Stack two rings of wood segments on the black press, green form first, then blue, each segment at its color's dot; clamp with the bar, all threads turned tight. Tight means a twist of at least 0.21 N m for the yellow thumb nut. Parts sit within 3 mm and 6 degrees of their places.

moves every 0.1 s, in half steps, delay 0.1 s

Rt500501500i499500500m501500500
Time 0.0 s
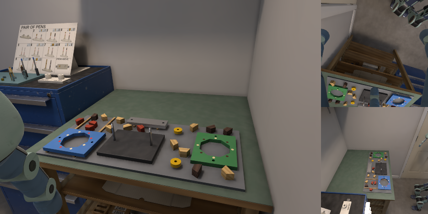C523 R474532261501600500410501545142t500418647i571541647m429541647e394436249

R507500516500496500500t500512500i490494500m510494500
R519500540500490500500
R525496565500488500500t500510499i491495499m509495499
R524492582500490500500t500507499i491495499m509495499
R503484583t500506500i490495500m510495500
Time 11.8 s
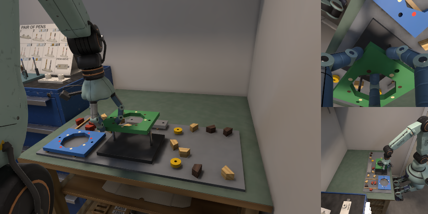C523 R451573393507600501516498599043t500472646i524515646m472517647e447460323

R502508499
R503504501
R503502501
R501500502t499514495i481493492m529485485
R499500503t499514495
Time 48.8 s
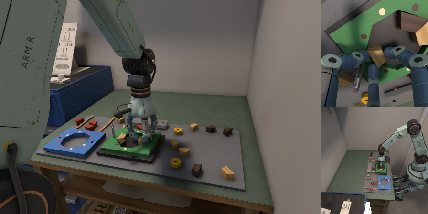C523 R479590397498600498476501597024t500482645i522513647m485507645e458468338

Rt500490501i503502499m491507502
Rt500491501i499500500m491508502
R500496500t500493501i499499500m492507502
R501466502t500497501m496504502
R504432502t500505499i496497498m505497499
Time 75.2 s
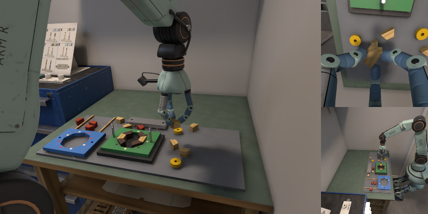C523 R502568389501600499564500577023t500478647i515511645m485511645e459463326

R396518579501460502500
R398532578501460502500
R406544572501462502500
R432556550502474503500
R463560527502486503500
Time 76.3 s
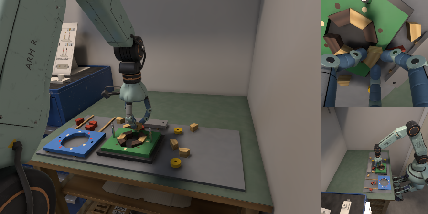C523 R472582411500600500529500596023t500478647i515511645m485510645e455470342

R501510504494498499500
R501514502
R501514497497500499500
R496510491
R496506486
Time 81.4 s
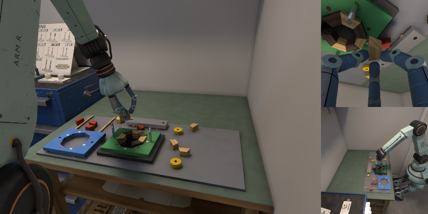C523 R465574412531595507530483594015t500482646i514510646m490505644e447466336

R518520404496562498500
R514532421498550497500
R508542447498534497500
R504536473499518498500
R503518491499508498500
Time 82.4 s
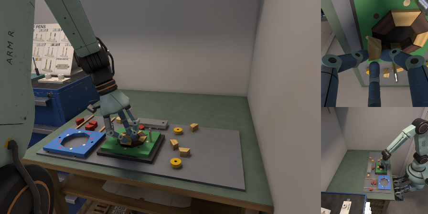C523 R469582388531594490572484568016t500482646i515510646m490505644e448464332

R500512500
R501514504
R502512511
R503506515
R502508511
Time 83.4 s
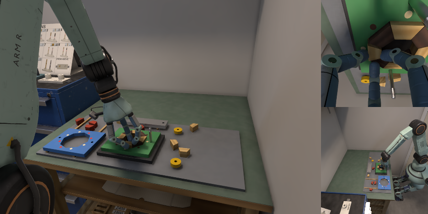C523 R469589390529595491569485571016t500482646i516510646m490506644e449466336

hold
hold
Rt500501500i498497499
Rt500500501i499500500
Rt500498500i502501500m498501500
Rt500495500i504502500m496502500
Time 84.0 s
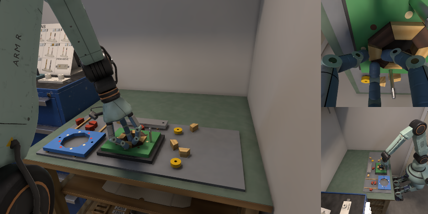C523 R469589390530595491569485571017t500482646i516511647m490506644e449466336

Rt500494500
Rm496502501
Rt500494501m496502501
Rt500494502
R501490504499498503500t500494502m497502501
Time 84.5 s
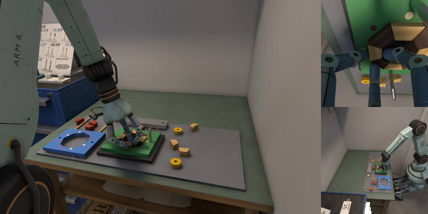C523 R469589390529595491569485571024t500480644i520513646m486508644e449466336

R501466512502496506500t500493503
R503454534509490513500t500499501i501499500m494503503
R509458564518484527500t500502500m495502502
R512470586525478534500
R513484595529476536500
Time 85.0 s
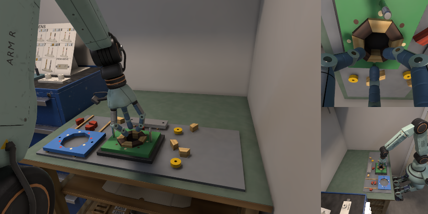C523 R470580400515599502564489576031t500476647i521512647m480511646e450464332

R513500595531476535500
R515516594531476532500
R513530578528482524500
R508540552521488517500
R503534527514494510500
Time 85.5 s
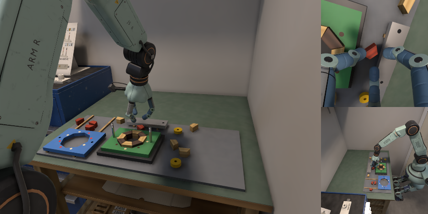C523 R473583424486595527551484584031t500476646i521512647m479511646e458470341

hold
R498504501
hold
hold
hold
hold
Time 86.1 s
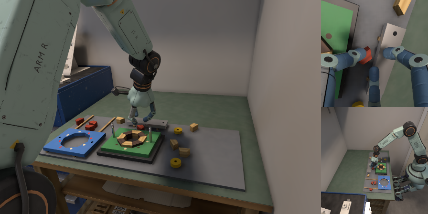C523 R473586427482594531550482585031t500476646i521512647m479511646e460473345

R499500498
hold
hold
R502514499498500501500
R503526498498502501500
R504528499
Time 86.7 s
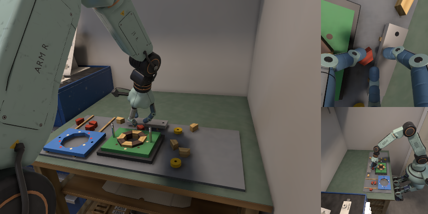C523 R473588426482594530550483585031t500476646i521512647m479511646e460473345

R502524499t500504500i496498500m504498500
R500516500
R500508500t500504500i496498500m504498500
Rt500504500i496498500m504498500
Rt500499500i498499500m501500500
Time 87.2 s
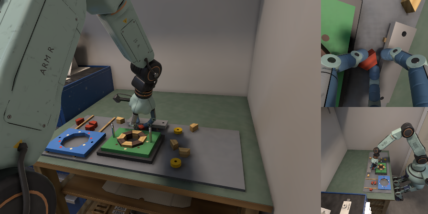C523 R473593426482594530551483584023t500480646i517510647m483510647e462475348

Rt500503499i496498498m504497498
Rt500504498i496498497m505496497
R500494500t500505498i496498497
R498466501i497498499m504496498
R488440503
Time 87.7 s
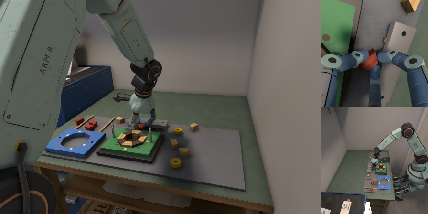C523 R473592426482594530551483584018t500481646i512507644m485510646e461475348

R452438511500496500500
R414450522498494501500m503495498
R386474528498494501500
R380502530498494501500
R406528525
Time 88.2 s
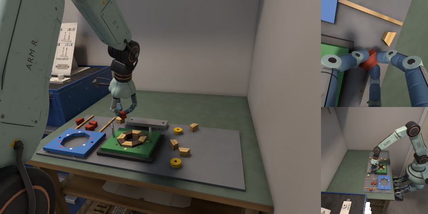C523 R453580431481594529548483586016t500482646i510506644m485510646e454470343

R441540516501496502500
R471528507
hold
hold
hold
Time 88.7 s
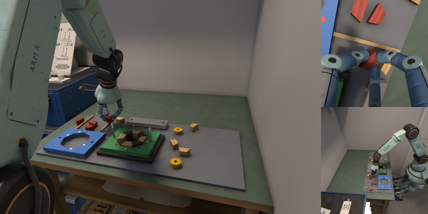C523 R441586434480594528546483587016t500482646i510506644m485510646e450473348

hold
hold
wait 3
R501514502496500501500
R501526502m503494498
R501530502497500502500
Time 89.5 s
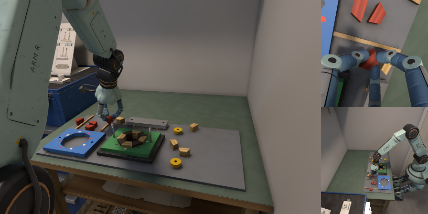C523 R441587434479594527546485587016t500482646i510506644m485510646e450474349

R500526500
R500520500500500500500
R500512500
R500504500
hold
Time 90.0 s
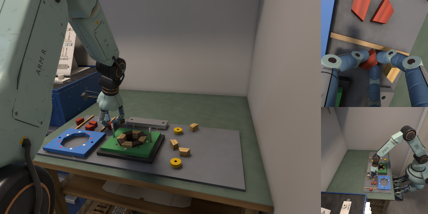C523 R442593434479594526546486588016t500481646i510506644m484509646e451477353

hold
Rt500502499m501497499
Rt500501500m501500500
Rt500498500i502501500m498501500
Rt500496500i504502500m496502500
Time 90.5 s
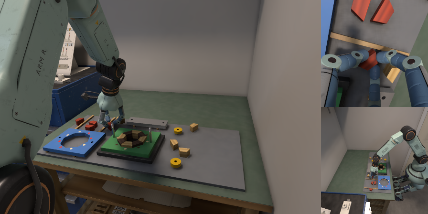C523 R442593434479594526546486588017t500481646i510506644m484510646e451477352

Rt500496500
Ri505503501
Ri506503501m498501500
Rt500499500i506504502
R499484498
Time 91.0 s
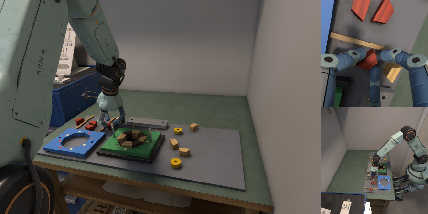C523 R442593434479594526546486588028t500477646i517509645m480512646e451477352

R495456496499500498500
R475438481497496495500t500488500i512507501m489506500
R445436457492488488500
R423450439487484484500
R413468431486482483500
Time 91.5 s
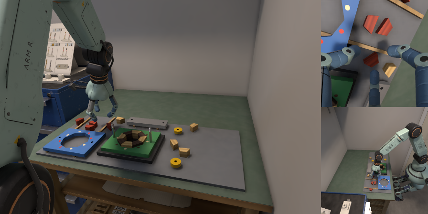C523 R433580428483596522540487591052t500466646i529517647m471517646e447471344

R411484427484480484500
R408494427484478484500
R412508429484476484500
R413524431484476487500
R429538444486480490500
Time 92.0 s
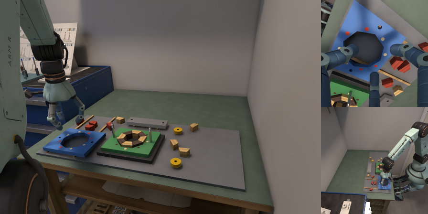C523 R409578407496600507520494598056t500464646i531518647m469518646e439466337

R454548463490486492500
R475540481493492497500
hold
R499502498
R502500499
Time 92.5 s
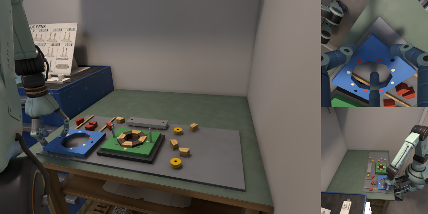C523 R400587400501600500510500599056t500464646i531518647m469518646e432469341

hold
R500510500
R500528500503498501500
R501536502504498502500
R500532500
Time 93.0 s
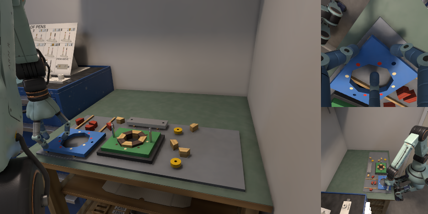C523 R400591400500600501510499600056t500464646i531518647m469518646e432470342

R500520500t500505500i495497500m508495500
R500510500
Rm504498500
Rt500501500i499499500
R500502500t500507498i490494497m510495497
Rt500515495i481489492m519489492
Rt500520492i475486487m525485487
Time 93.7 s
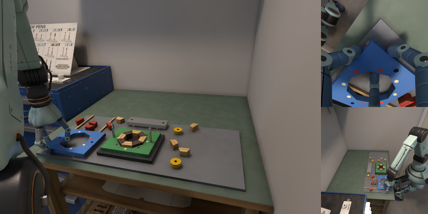C523 R400595400499600502510498600046t500469646i527515647m474515647e431471345

R503482501
R504452499i476487488m525487488
R517428496
R534414497500498500500t500518493
R553416493
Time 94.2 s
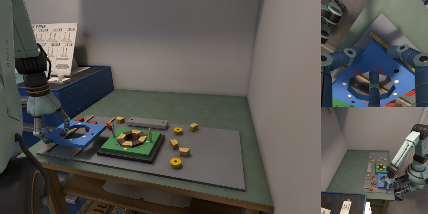C523 R403583400499600502509498600044t500470646i526514646m474514646e434468339

R569426492499498498500
R580440490
R589452489
R596466489i476488489
R600478488498500497500
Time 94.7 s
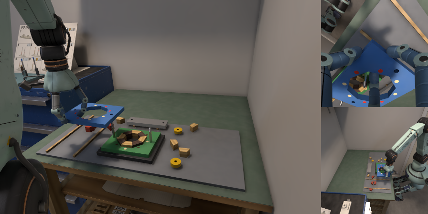C523 R424566397499600502508498600044t500470646i526514646m474514646e443461324

R602492487
R602508487
R584526489499502498500
R558542493
R531538496
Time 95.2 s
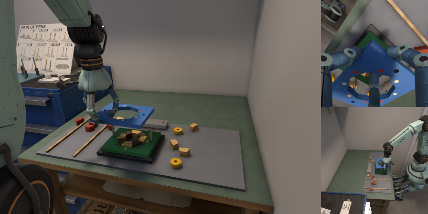C523 R449568394499600501509499600044t500470646i526515646m474514646e447459319

R513520498
hold
hold
Ri476489489m525487487
R498502501499500496500
R498506501499502491500
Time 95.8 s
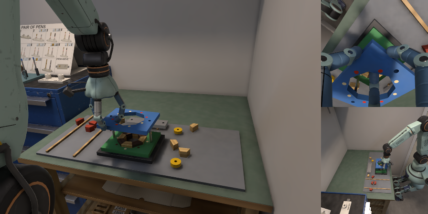C523 R452572393500600500509500600044t500470646i526515646m474514646e448460322

R498508501499502491500
R498510501
R500510500501500497500
R500510500
R502508499
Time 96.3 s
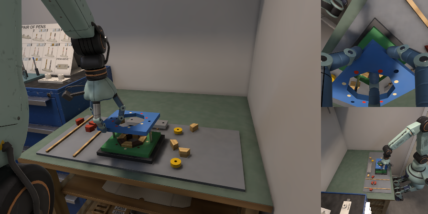C523 R452574394505600500510500600044t500470646i526515646m474514646e448460324

hold
R503500501
R501500502
R499500503
R497500502
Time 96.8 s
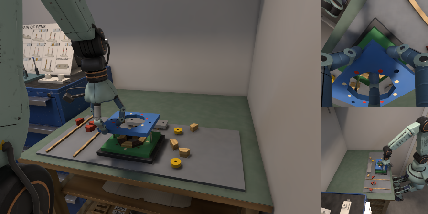C523 R452575394505600500509500600044t500470646i526515646m474514646e448461324

hold
R497502499
R498502497
R502500496
R503500498500502500500
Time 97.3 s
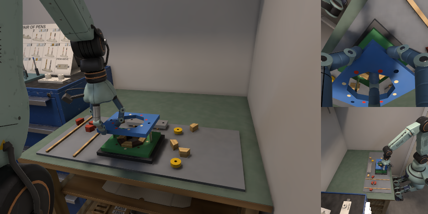C523 R451576394505600500510500600044t500470646i526515646m474514646e448461324

R501502502501506502500i476490490m526487487
R499502503501502502500
R503502501500492500500
R503502501500492500500
R500502500500500500500
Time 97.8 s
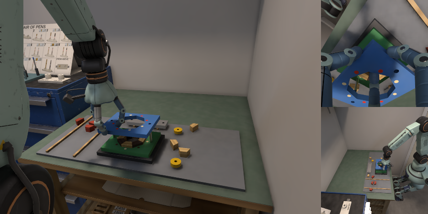C523 R452576394504600500508499600044t500470646i526515646m474514646e448461324

R500500500500504500500
hold
hold
R500508500501500502500
R500518500502500503500
